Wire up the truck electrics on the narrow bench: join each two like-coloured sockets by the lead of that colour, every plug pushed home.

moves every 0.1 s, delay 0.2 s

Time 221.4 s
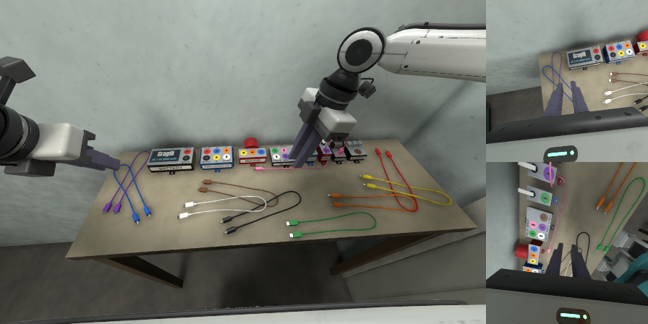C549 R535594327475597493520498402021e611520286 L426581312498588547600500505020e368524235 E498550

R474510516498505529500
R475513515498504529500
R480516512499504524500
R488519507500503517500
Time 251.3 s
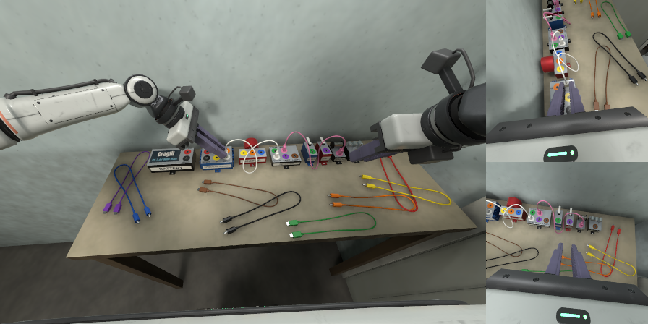C549 R571581319497588547600500505021e637533251 L487604343562579506508502400012e396542283 E498550

L500513499
hold
L500506499
L500500500
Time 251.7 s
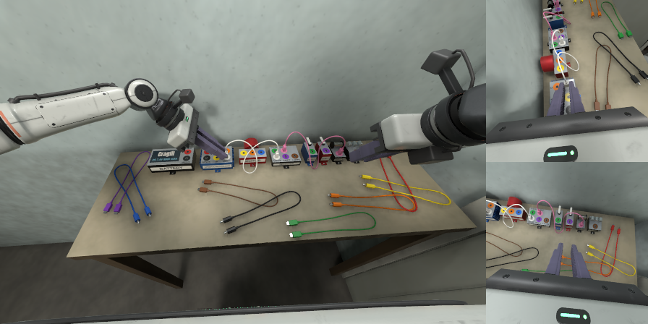C549 R571581319497588547600500505021e637533251 L487605343563578506508502400012e396543283 E498550

L500499500
hold
hold
hold
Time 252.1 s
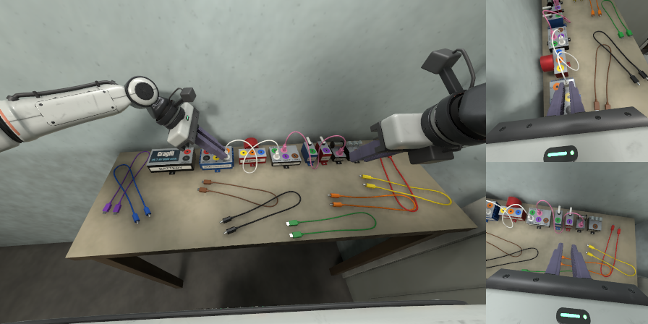C549 R571581319497588547600500505021e637533250 L487605343561579506508501400012e397542283 E498550

hold
hold
L500499500500500500510
L500499500500500500506
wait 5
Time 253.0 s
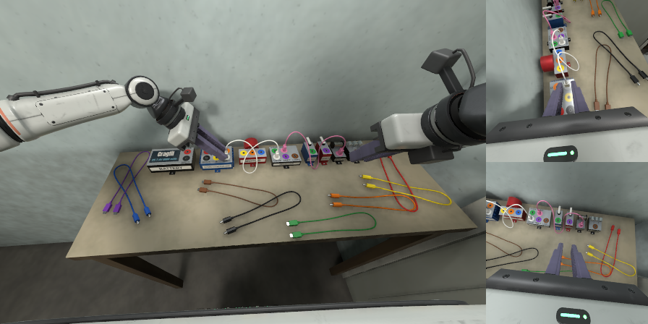C549 R571581319497588547600500505021e637533250 L487605343561579506508501400022e397542283 E498550

hold
L497496499
L492489499
L488479499500496500500
Re500501500 L484469498500490501500e483479487
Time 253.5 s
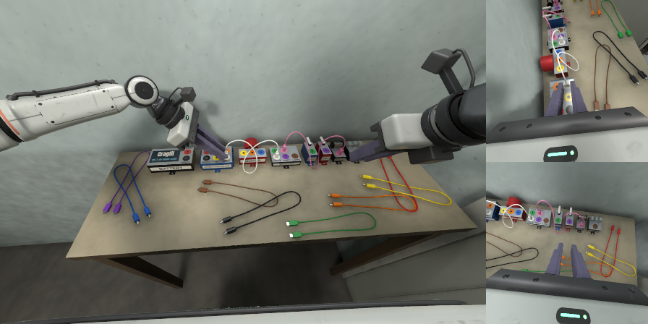C549 R571581319497588547600500505021e637533250 L487604342561579506508501400018e396542283 E498550

L479466493499483502500e477472479
L474471488499477502500
L469479483499474503500
L465487481498473503500
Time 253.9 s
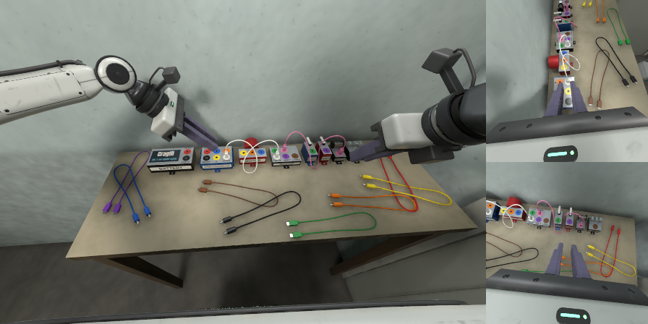C549 R571580319497588547600500505021e637533250 L480592341558580515522501403018e389533277 E498550

L463493480497472502503
L462495479497472502500
L462495479497472502500
L462496480497472502500
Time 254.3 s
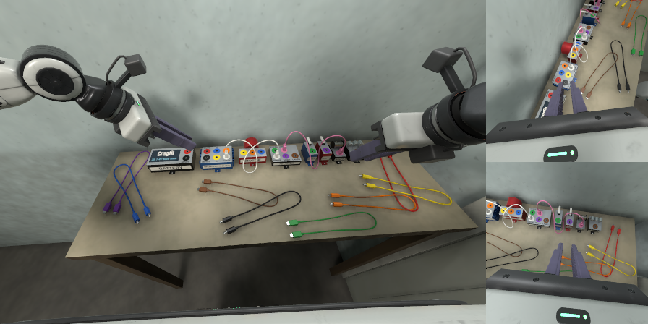C549 R571580319497588547600500505021e637533251 L465585333545582535560501420018e377527261 E498550

L462496480496472502500
L462496480496472502500
L462496480496473501500e493501479
L461496480496473501500e494500480
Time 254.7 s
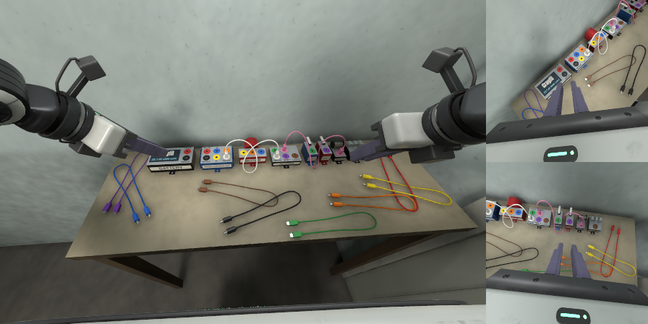C549 R571580319497588547600500505021e637533251 L448583324525585547587501452021e371527248 E498550

L464496481496474501500
L469497483497477500500
L479498489498484500500
L490499495498493501500
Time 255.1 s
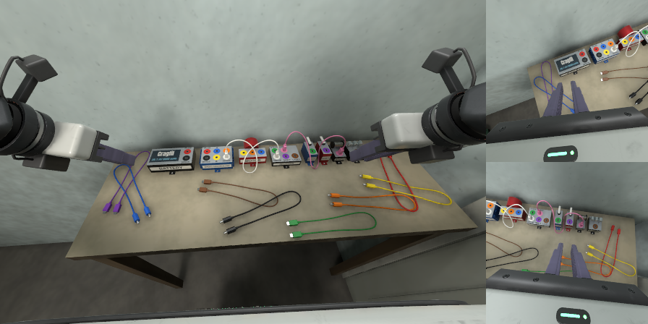C549 R571580319497588547600500505021e637533251 L432581315505587549600500490021e368528238 E498550

L498500499
hold
L500500500500500500500
L500500500 B500500504
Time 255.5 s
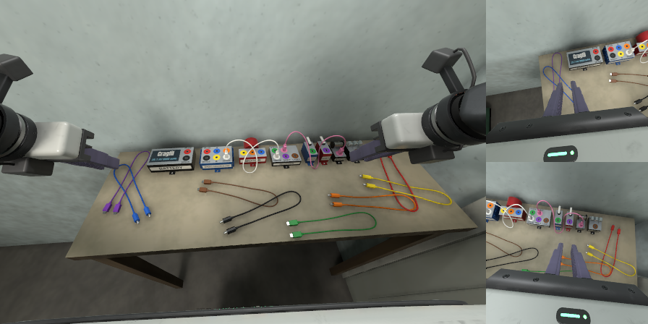C549 R571580319497588547600500505021e637533251 L426580312497588547600500505021e367529236 E498550

B500500515
B500500530
R499500500 L499501499 B500500544
B500500556
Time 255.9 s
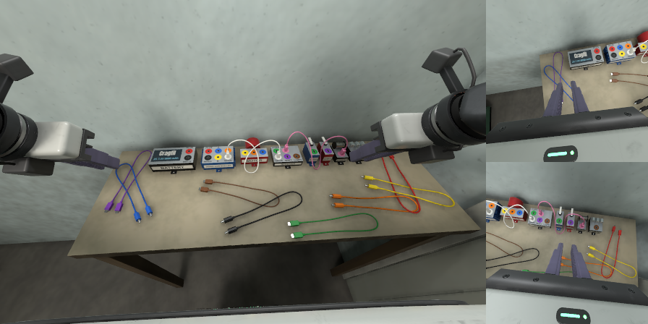C549 R571580319497588547600500505021e637533251 L426580312497588547600500505021e367529236 E498550

R499500500 B500500564
B500500569
L499500500 B500500569
B500500565
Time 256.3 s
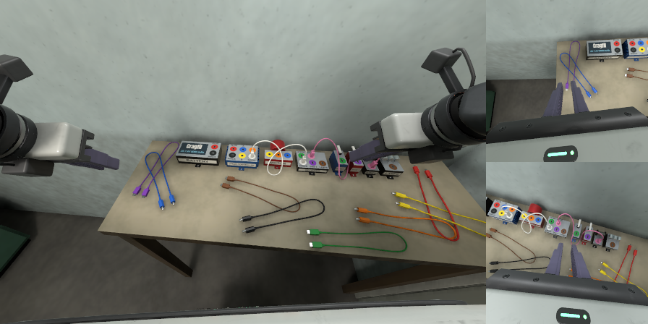C549 R571580319497588547600500505021e637533251 L426580311497588547600500505021e367529236 E498550

R500500500 B500500557
L501500500 B500500546
B500500533
R501500500 B500500518
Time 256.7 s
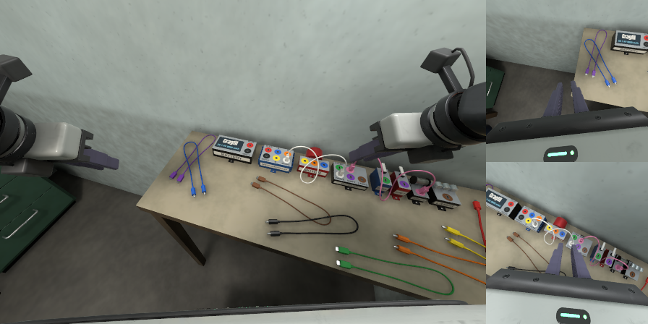C549 R571580319498588547600500505021e637533251 L426580312498588547600500505021e367529236 E498550

L501500501
R501500499
hold
R500500500
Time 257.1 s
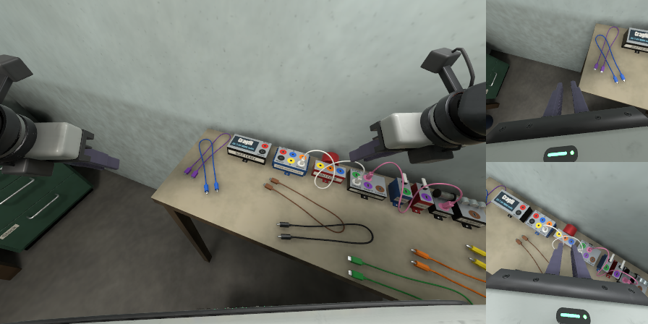C549 R571580319498588547600500505021e637533251 L426580312498588547600500505021e367529236 E498550

L500500500
hold
hold
R495503496495506500500
R489505492489512500500
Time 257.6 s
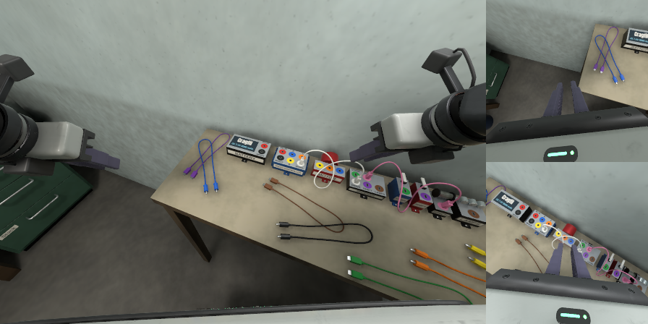C549 R571580319497588547600500505021e637533251 L426580312497588547600500505021e367529236 E498550

R485507490485516501500
R483509488483519502500
R483509487482520503500
R483509487482519505500
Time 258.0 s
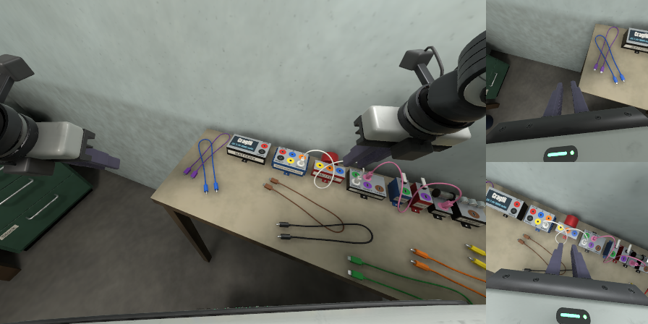C549 R566583315504595531599501486021e632531262 L426580312497588547600500505021e367529236 E498550

R482509487483519507500
R482509487484520508500
R483509488484520509500
R483509488485519510500e500505501
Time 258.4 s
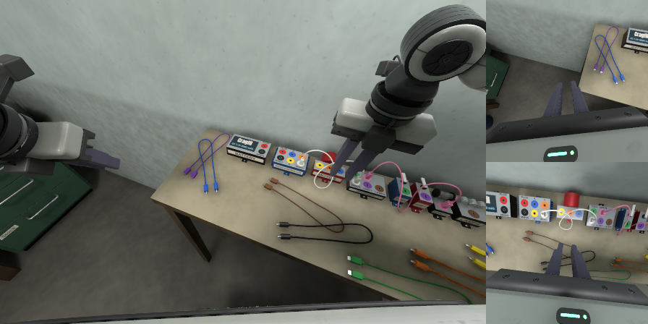C549 R558587309501600503590500457021e625530274 L426580312497588547600500505021e367529236 E498550

R483509488486519511500
R483508488487520512500
R484509488488520514500
R484509488489519515500
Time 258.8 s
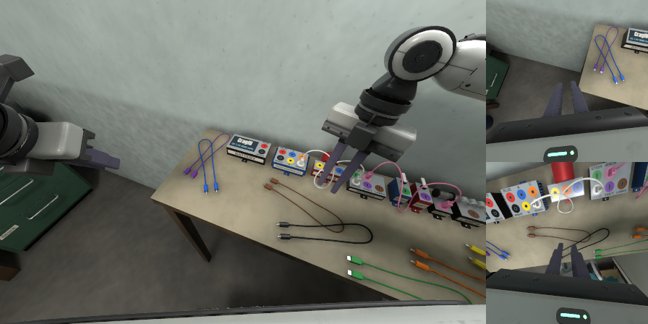C549 R551591304484597482573500432021e624533275 L426580312497588547600500505021e367529236 E498550

R484509488490519515500
R483509488491520515500
R484509488492520516500
R484510488494519517500
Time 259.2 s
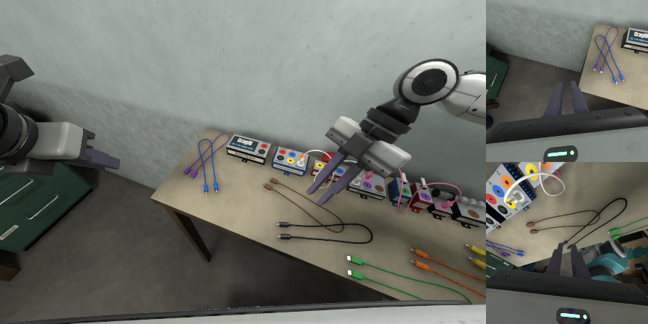C549 R543595298457587476549500413021e629538268 L426580312497588547600500505021e367529236 E498550

R484511488495519518500
R485512489496519518500
R486513490497520518500
R487514492499519518500
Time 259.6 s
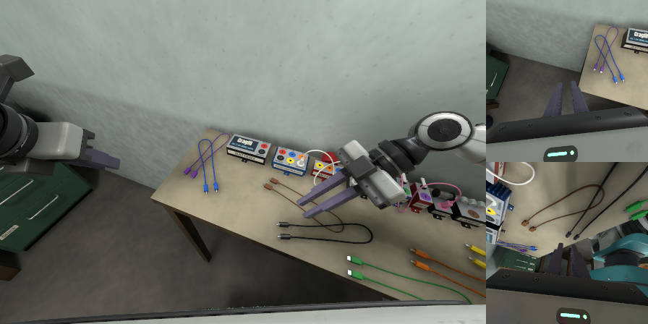C549 R536600293430570485521500402021e636542253 L426580312497588547600500505021e367529236 E498550

R490516496500515514500
R494516500500510508500
R497509501
R499503500500501501500
